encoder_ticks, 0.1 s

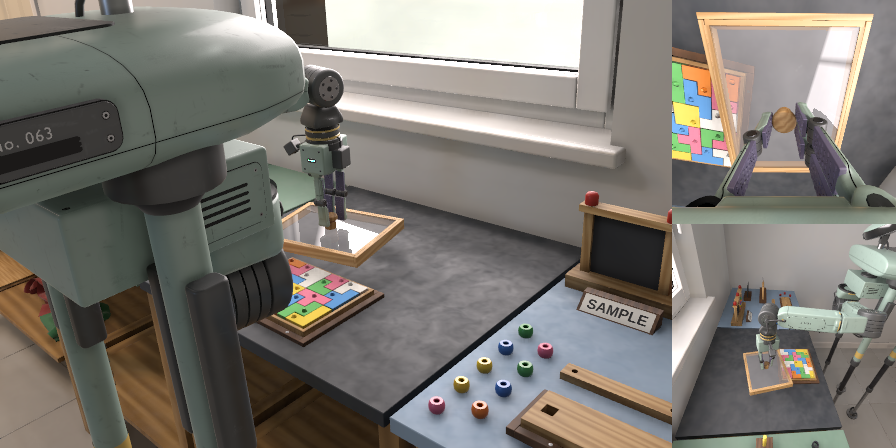R joints -83 108 91 95 73 87 -114, 664 299 92, 0 0 -100, 98 22 1, 28. Torso joints 599. Base. Camera -141 -576 590, 63 67 -40, 70 -71 -8
1103,3271,3086,3131,2878,3038,749,28,599,0,0,2048

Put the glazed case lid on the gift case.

1018,3283,3057,3257,2863,3030,750,19,599,0,0,2048
